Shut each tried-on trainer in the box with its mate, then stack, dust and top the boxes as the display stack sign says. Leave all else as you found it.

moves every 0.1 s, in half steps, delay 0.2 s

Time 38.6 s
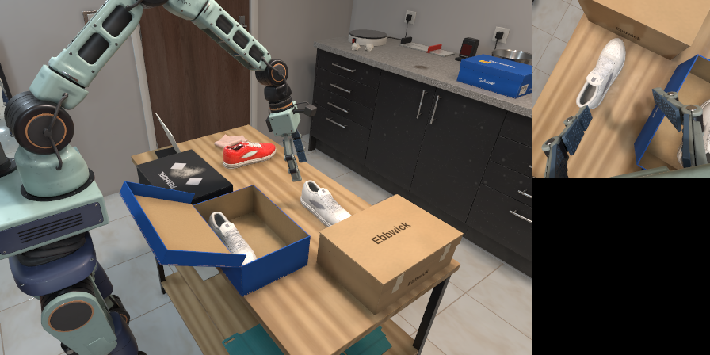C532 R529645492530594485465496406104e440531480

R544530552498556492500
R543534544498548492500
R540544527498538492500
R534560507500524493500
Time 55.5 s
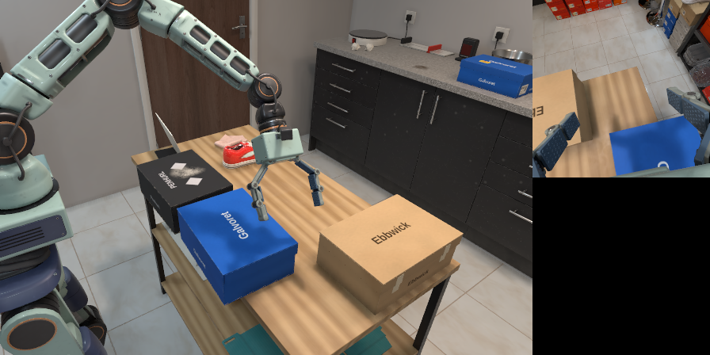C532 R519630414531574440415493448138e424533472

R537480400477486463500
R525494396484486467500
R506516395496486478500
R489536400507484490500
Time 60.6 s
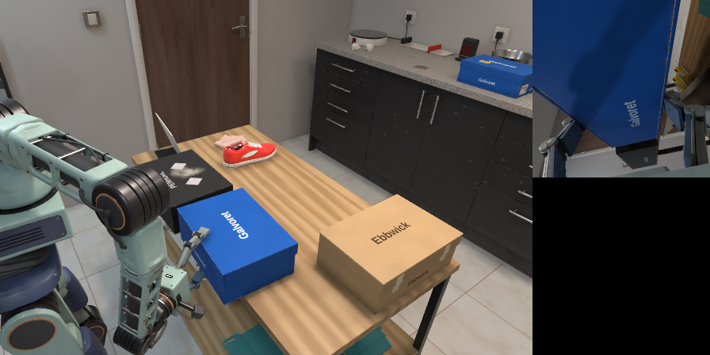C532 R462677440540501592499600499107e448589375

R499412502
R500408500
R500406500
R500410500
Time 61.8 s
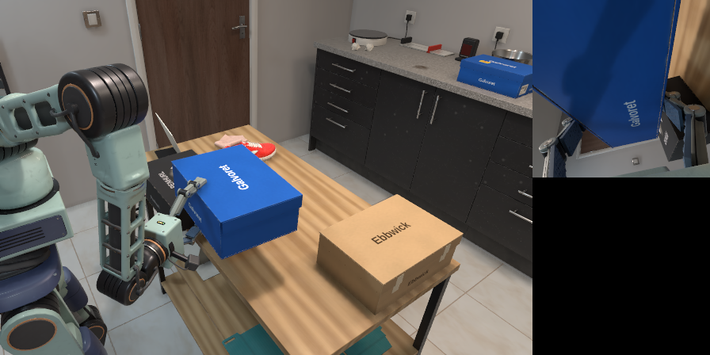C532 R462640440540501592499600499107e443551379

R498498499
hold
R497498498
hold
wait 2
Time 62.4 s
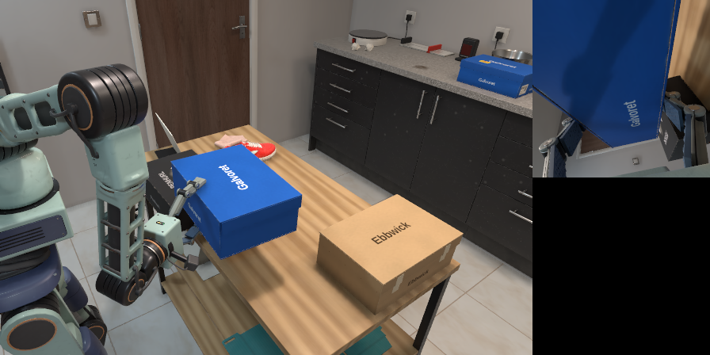C532 R462640440540501592499600499107e443551379

R534498511502514497500
R566498521503528495500
R580498525502532494500
R582500525502534494500
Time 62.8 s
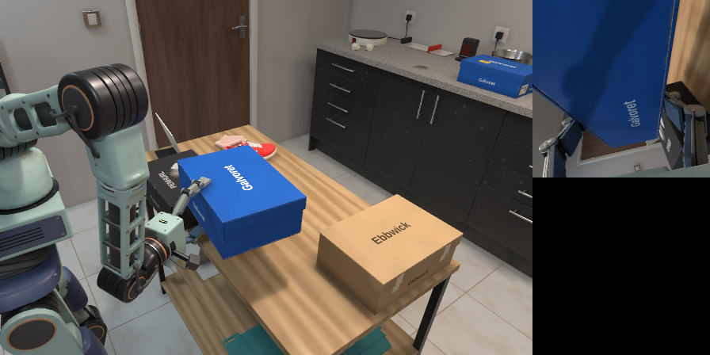C532 R469640442549501587499600500107e444552379

R584500526502534494500
R584500526501534496500
R582498525501532496500
R582498525502532494500
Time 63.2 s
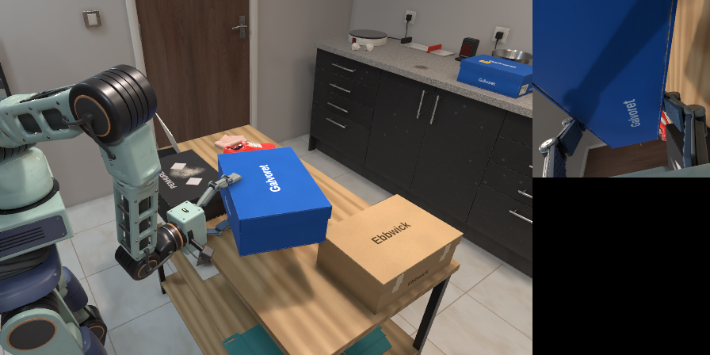C532 R489641448573501569500600499107e447554383

R585498524502534494500
R582498525501534496500
R582496525501532496500
R582498525499532494500
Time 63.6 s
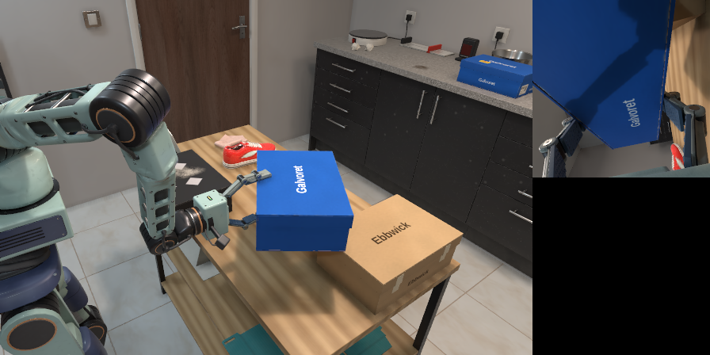C532 R507642453588500547500600500107e451558388

R584498526499532494500e525530551
R582496525499532494500
R583494528499534494500
R582496525499534494500
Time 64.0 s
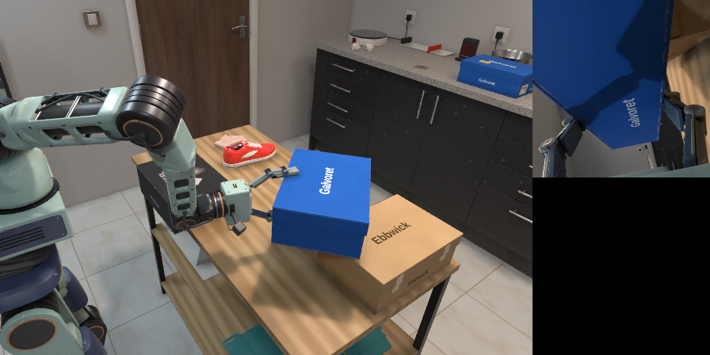C532 R523642458596500527500600499108e456564398

R582498525499532494500
R582496525499532494500
R581496527499532494500
R581496527499532494500
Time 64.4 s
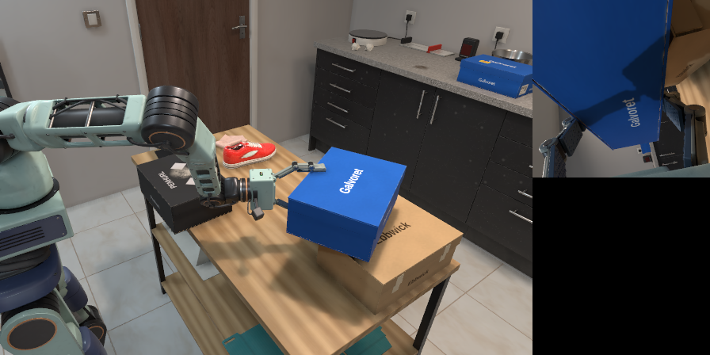C532 R543643464600499497501600499108e459573411

R581496527498532496500
R580494525498532496500
R567494522498526496500
R551494518498520496500
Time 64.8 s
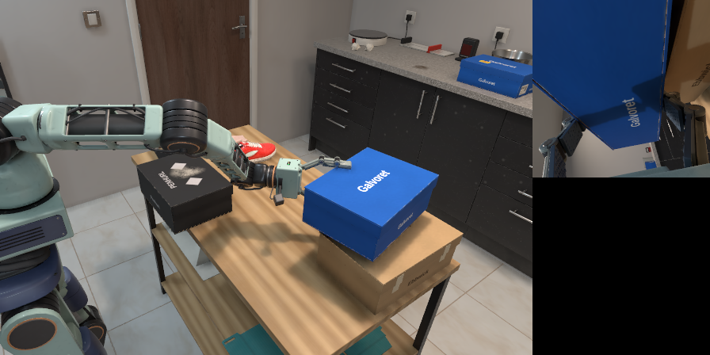C532 R559643468597499474501600499108e460585428

R526492508496510495500
R508492503495502497500
hold
hold
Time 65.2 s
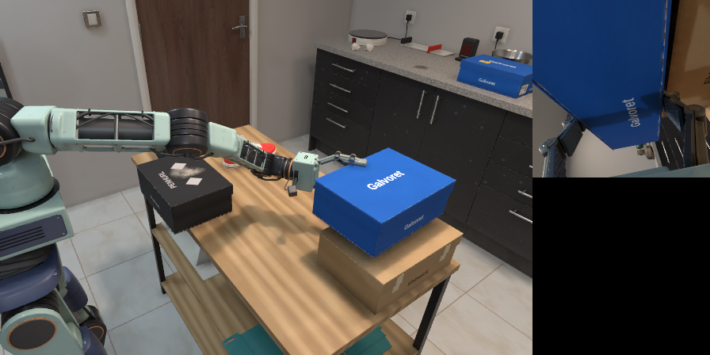C532 R565644471594498465501600499108e458592438

R500494500495500497500
R500494500
R501502498495502497500
R501514496493504495500
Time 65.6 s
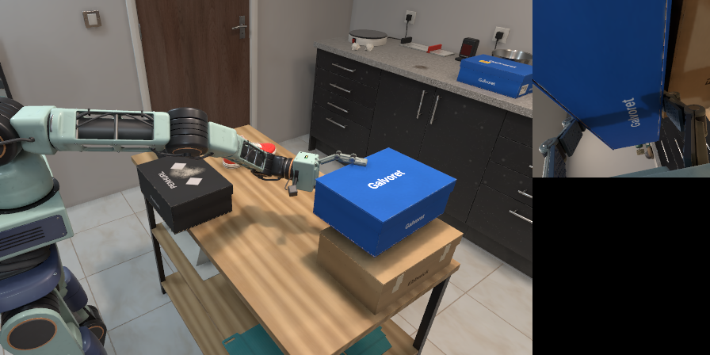C532 R566643471594498465501600498108e458592438

R499522497493506495500
R498522499
R498518499
R498516499497500498500
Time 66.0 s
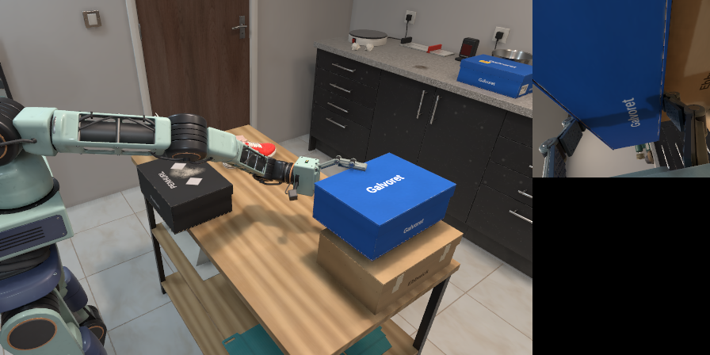C532 R566648470592496462503600496108e457598442

R500512500498500499530
hold
R498504499500500500500
hold
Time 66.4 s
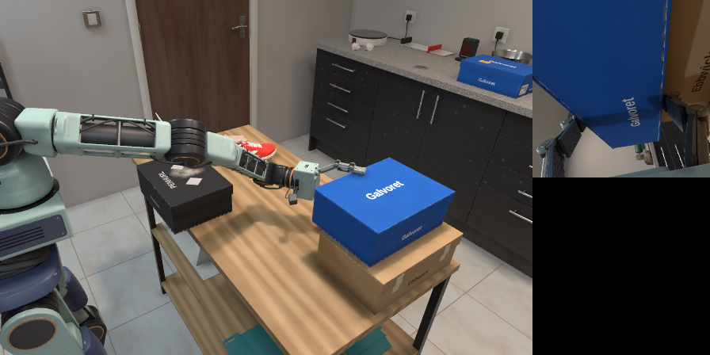C532 R566650470592496462503600496120e456601443

hold
hold
hold
hold
hold
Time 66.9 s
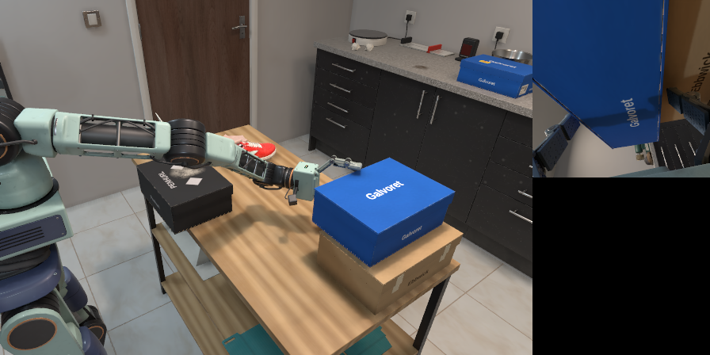C532 R566651470592496462503600496138e456601443

hold
R502500501
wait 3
R482500526
R469496549
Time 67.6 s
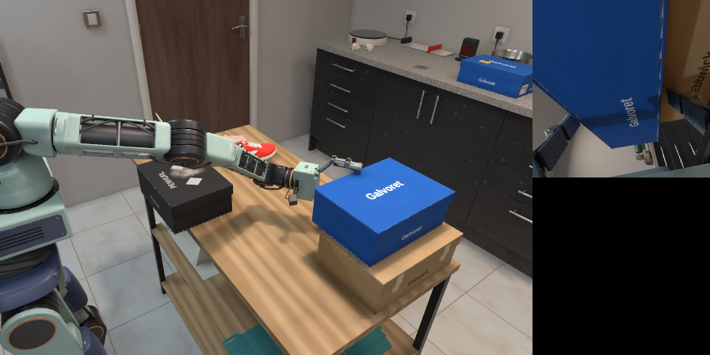C532 R566651470592496462503600496138e456601443

R474470548
R489442526
R503432507
R510440492e512460479
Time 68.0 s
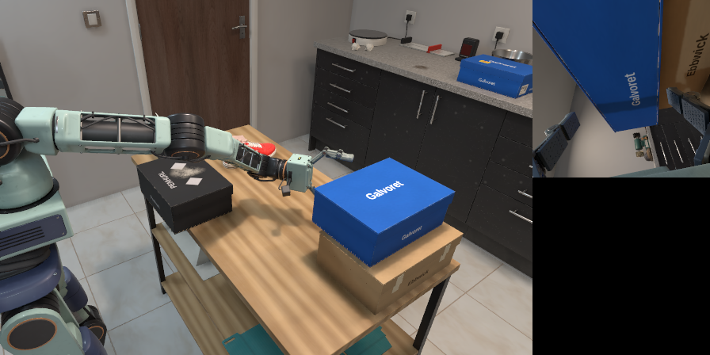C532 R561643479592496462503600496138e456596447

R520462478e509476472
R527486465
R528498459
R528498459
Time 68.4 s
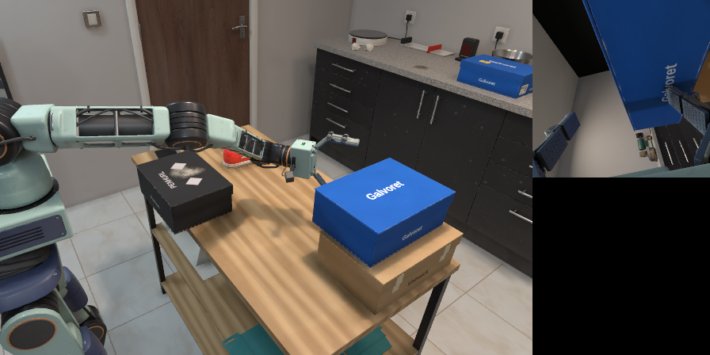C532 R565636475592496462502600496138e458590442

R524498465
R517498475
R509500487
hold
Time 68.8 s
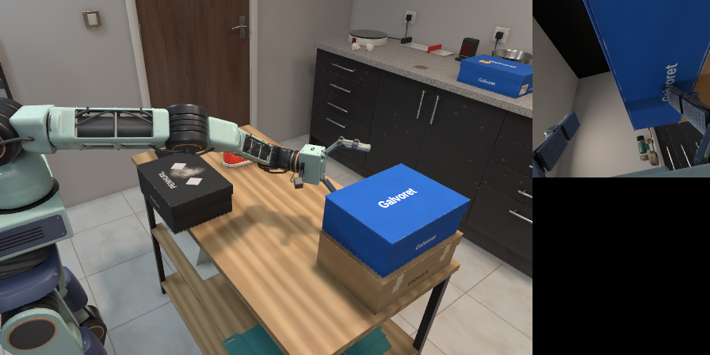C532 R570636468592496462503600496138e459590438

hold
hold
R474490528498498499500
R445484552498494499500
R421492548500482500500
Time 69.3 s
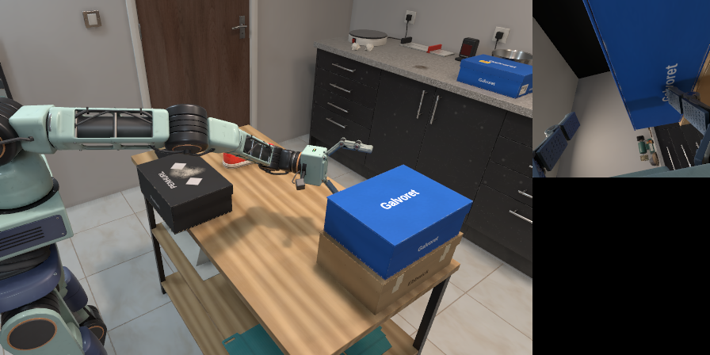C532 R570636468592496462503600496138e459589438

R409506520499470502500e510444436
R403518489499462502500e508446414
R401524478500458500500e502450409
R399528474500456500500e497458413
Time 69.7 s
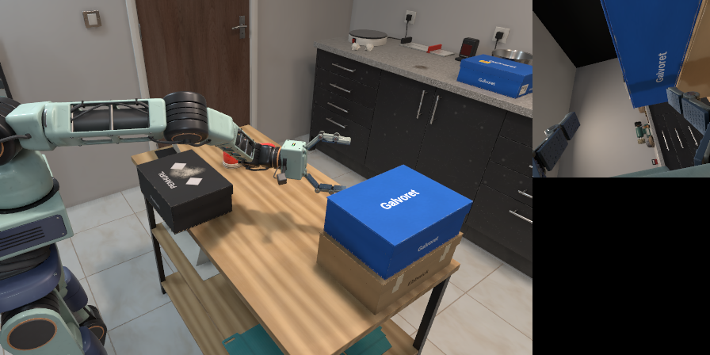C532 R552635475597496478503600496138e460578427

R400528473499456502500
R397528473499456502500
R396528472499456502500
R397528473499456502500
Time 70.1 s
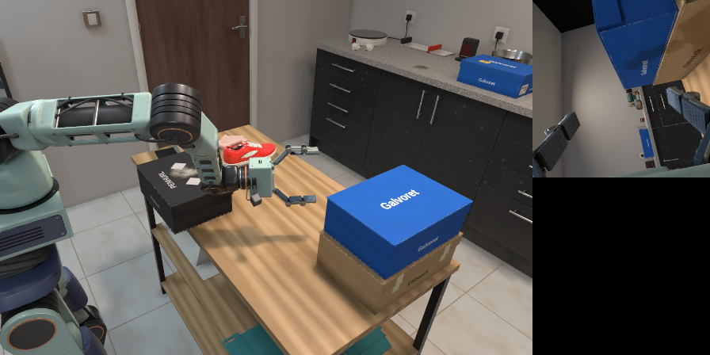C532 R531640469599497510503600497138e459569410

R397526473502456501500
R397528473502454501500
R397528473499454502500
R397528473499454502500
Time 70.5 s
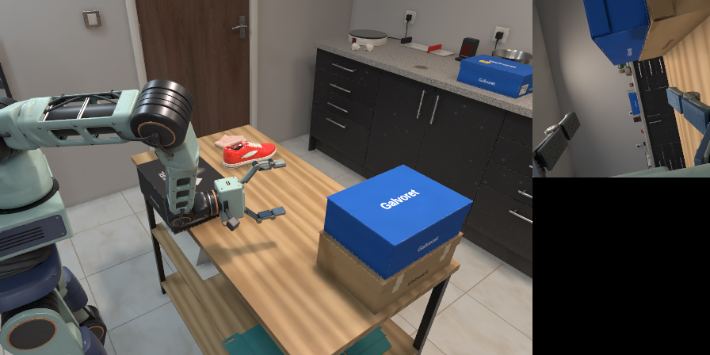C532 R508646463591498541503600499138e456566399

R397526473501454503500
R396528472501454503500
R394528471500454500500
R393528473500454500500
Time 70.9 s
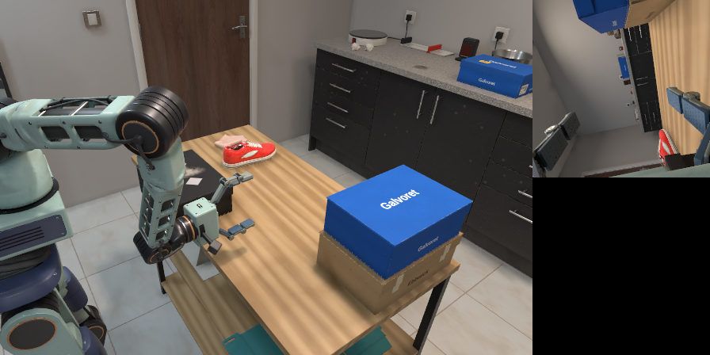C532 R487651456573499569502600499138e454567392

R394528474501454503500e502524494
R394528474501454503500e499524484
R394530478499454502500e492528470
R395536491499456502500e497536483
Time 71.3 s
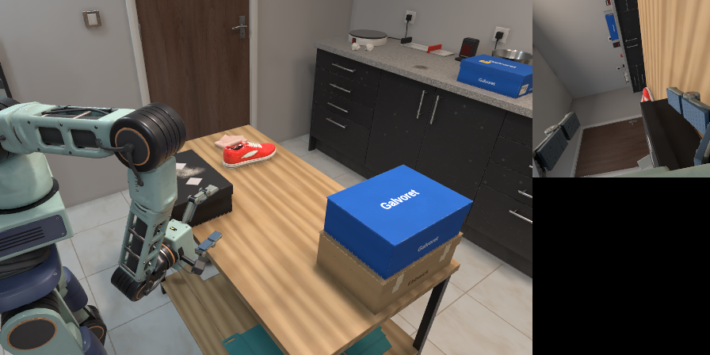C532 R464657450547500589501600500138e454572388

R399542509499460502500
R409548534500468500500
R421554552500476500500
R435554567499484502500
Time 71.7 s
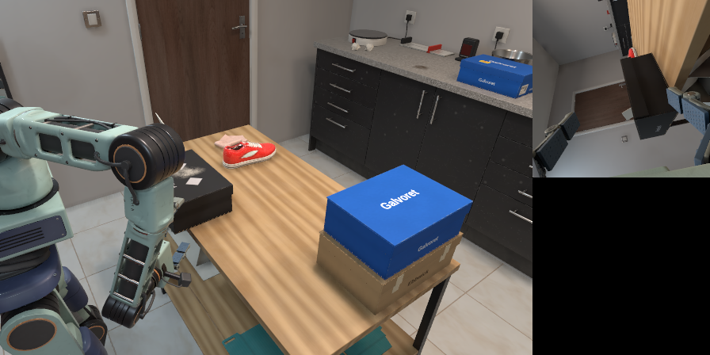C532 R443664450519500598500600500138e454582388

R447552573499490502500
R461542563500494500500
R473530547
R486516524497498501500
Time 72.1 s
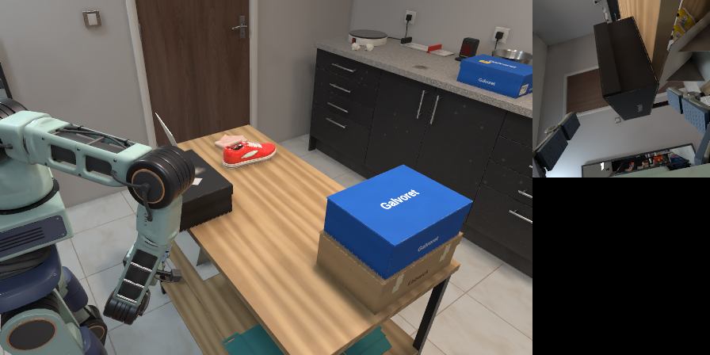C532 R429676464509499600500600501138e456596394

hold
hold
hold
hold
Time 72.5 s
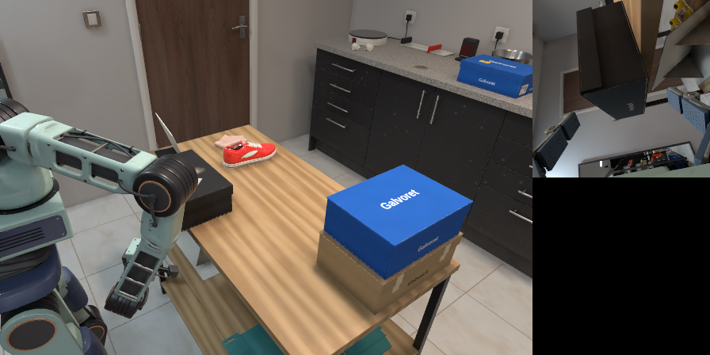C532 R427678468508500600500600500138e456598396

R498498530
R501496559500498500500
R502496567
R503498560
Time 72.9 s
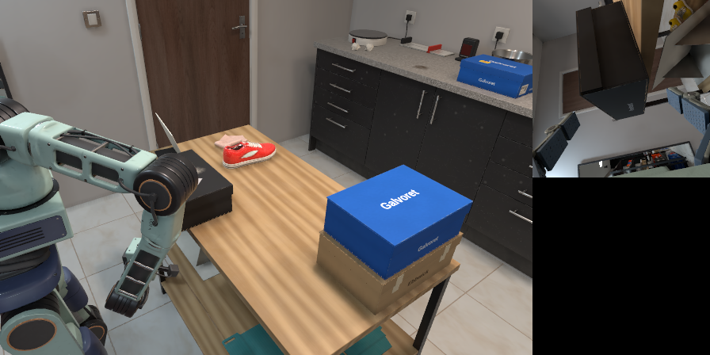C532 R427678473507500600500600500138e457597399

R502498550
R503500538500500500460
R502500521
hold
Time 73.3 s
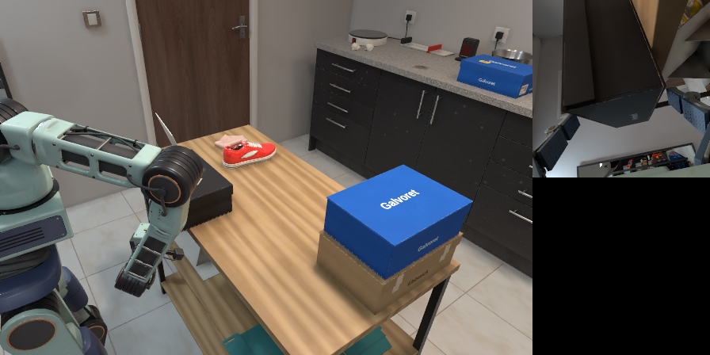C532 R427678486507500600500600500137e458598405

hold
R500500500
hold
hold
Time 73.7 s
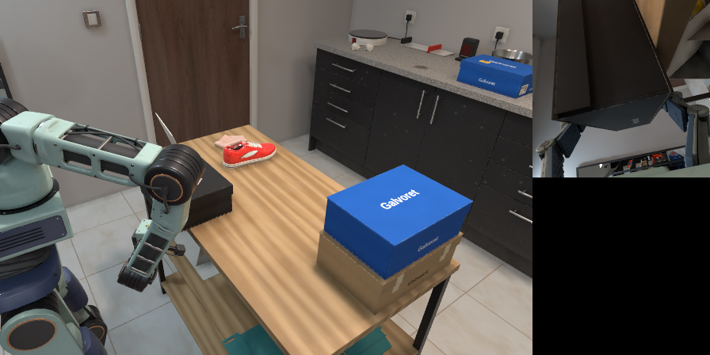C532 R427678487507500600500600500105e458598405

R502498501500500500493
hold
hold
hold
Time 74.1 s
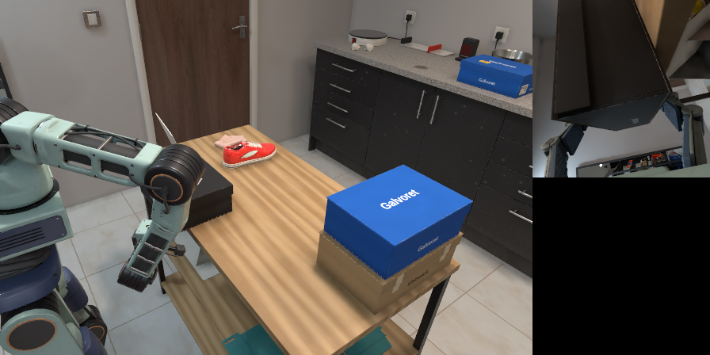C532 R428678487506500600500600500104e458598405

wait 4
R499498502
hold
hold
R500498500
hold
R500494500
R502476501
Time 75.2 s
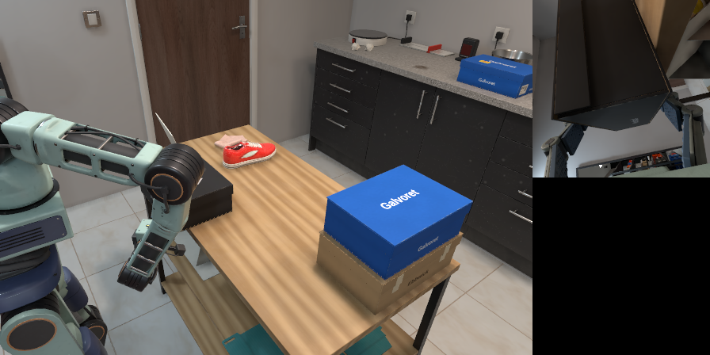C532 R428678487507500600500600500104e458598405

R508452503
R522432510506502499500
R536420518508504498500
R544418521508504498500
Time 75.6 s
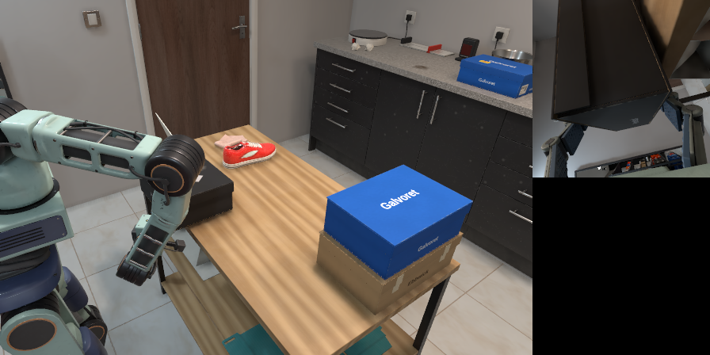C532 R429671487507503600499600497105e459587406

R549422521507504497500
R549424521507504497500
R546426522507506497500
R536440518
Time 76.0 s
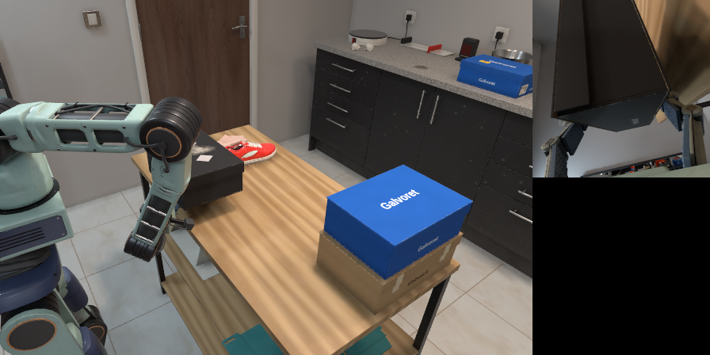C532 R440653493511503599499600497105e458568407

R526458511
R514478505506502499500
R504490501506502499500
hold
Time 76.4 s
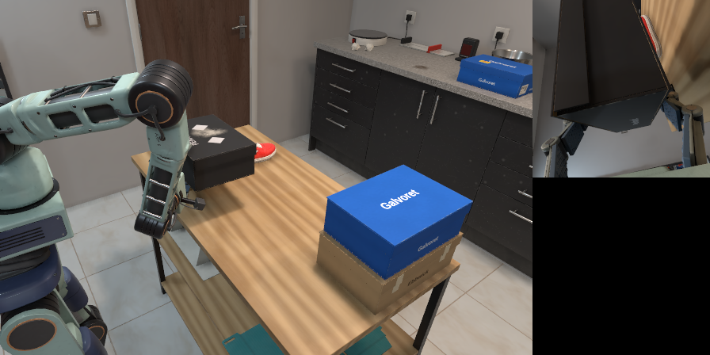C532 R446644495512503599500600497105e456558408

hold
hold
hold
hold
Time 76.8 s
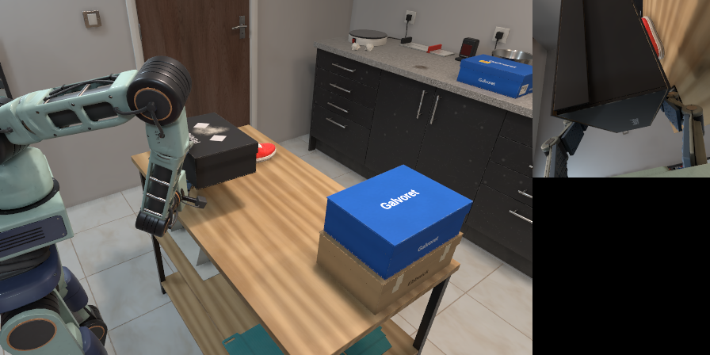C532 R446644495513502599499600498105e456558408

R498498499
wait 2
R500496500507500497500
hold
R518486498506506499500
